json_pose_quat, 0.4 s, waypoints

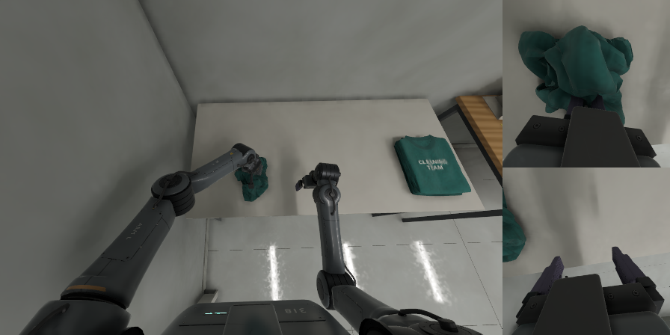R 409 -280 136, 0 0 -100, 0 -100 0, 94. L 525 -21 56, 18 -6 -98, -26 -96 1, 15. Base. Camera 216 -2 915, 36 -1 -93, -3 -100 0
{"right": {"position": [0.409, -0.280, 0.136], "rotation": [0.000, 1.000, 0.000, 0.000], "gripper": 0.094}, "left": {"position": [0.525, -0.021, 0.056], "rotation": [0.016, 0.987, -0.132, 0.094], "gripper": 0.015}, "base": [0.000, 0.000, 0.000]}

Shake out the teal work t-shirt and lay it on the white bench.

{"right": {"position": [0.408, -0.279, 0.136]}, "left": {"position": [0.530, -0.017, 0.142], "rotation": [0.024, 0.979, -0.143, 0.143], "gripper": 0.008}}
